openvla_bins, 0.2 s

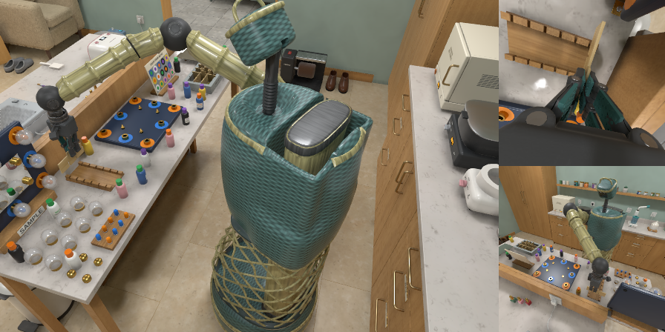R -679 -63 1340, -3 72 70, -96 -22 19, 3. Base. Camera 1015, 2 -71 -70

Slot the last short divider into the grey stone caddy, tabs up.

134 101 112 128 123 123 0 128 128 128
